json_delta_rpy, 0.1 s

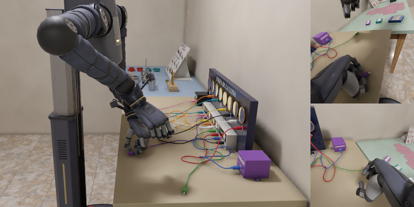R 335 -329 138, 22 27 -94, 77 -64 -1, 10, tips 17 29 106, 17 65 108, 6 43 74, -10 40 66, -21 39 59. L 215 -199 5, -22 -26 -94, -77 64 0, 10, tips 17 -29 106, 18 -65 108, 6 -44 74, -10 -40 66, -22 -39 59. Base. Camera 375 -1306 558, -6 95 -30, 100 8 2

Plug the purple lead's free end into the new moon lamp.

{"left": {"position": {"x": -0.4, "y": -0.4, "z": -1.7}}}
